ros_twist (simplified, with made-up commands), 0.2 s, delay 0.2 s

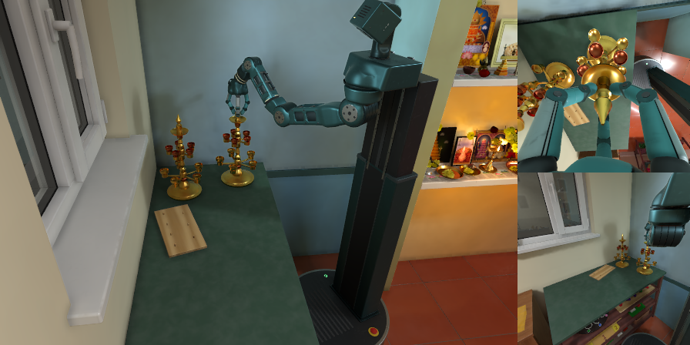R 287 -562 367, 0 0 -100, -58 81 0, 24, tips 0 -21 152, 17 10 153, -17 10 152. Base. Camera 948 925 1019, -40 -76 -51, -89 45 3

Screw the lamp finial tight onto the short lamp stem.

twist: {linear: {x: -0.002, y: -0.002, z: -0.002}, angular: {x: 0.00, y: -0.01, z: 1.92}}
gripper: {position: 0.032}
thumb: {thumb_x: 0.000, thumb_y: 0.000, thumb_z: 0.000}
index: {index_x: 0.018, index_y: 0.009, index_z: 0.000}
middle: {middle_x: -0.008, middle_y: 0.007, middle_z: 0.000}
cmd_vel: {linear: {x: 0.000, y: 0.000}, angular: {z: 0.00}}
